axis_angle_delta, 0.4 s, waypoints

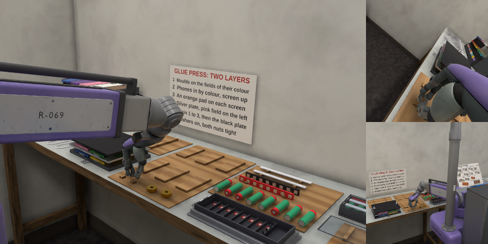R 570 147 837, 0 3 -100, 0 100 3, 16, tips 15 32 121, 24 63 123, 7 61 122, -8 28 66, -17 31 57. Base. Camera 0 -559 1237, 71 65 -27, 68 -74 2

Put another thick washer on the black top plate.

position: 4.2 6.3 4.1; rotation: 0.56 0.79 -0.24 0.9; gripper: 0.1; thumb: 0.1 0.9 -0.3; index: -0.1 -0.6 -0.1; middle: -0.1 -0.3 -0.1; ring: 0.0 0.0 -0.2; little: 0.0 0.0 0.0
base: 0.0 0.0 0.0
